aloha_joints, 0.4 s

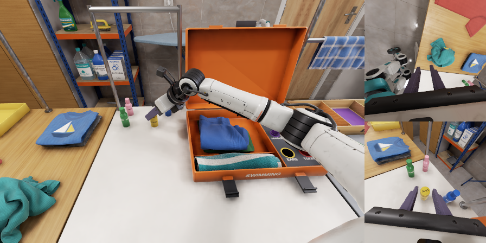R joints 64 36 -61 82 -120 57 10, 684 -148 863, 59 34 -73, 50 -87 -1, 47. L joints 81 86 -50 116 113 -103 -54, 353 355 1021, 14 -26 -96, 99 2 14, 31. Torso joints 292. Base. Head -24 40. Camera 148 -35 1271, 70 -31 -64, -41 -91 0
[1.422, 1.508, -0.878, 2.028, 1.965, -1.792, -0.937, 0.24, 1.115, 0.627, -1.057, 1.433, -2.089, 0.995, 0.182, 0.37, 0.292, 0.000, 0.000, 0.000, -0.420, 0.699]

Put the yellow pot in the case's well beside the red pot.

[1.422, 1.508, -0.878, 2.028, 1.965, -1.791, -0.938, 0.24, 1.110, 0.617, -1.061, 1.421, -2.102, 0.981, 0.179, 0.35, 0.292, 0.000, 0.000, 0.000, -0.420, 0.699]
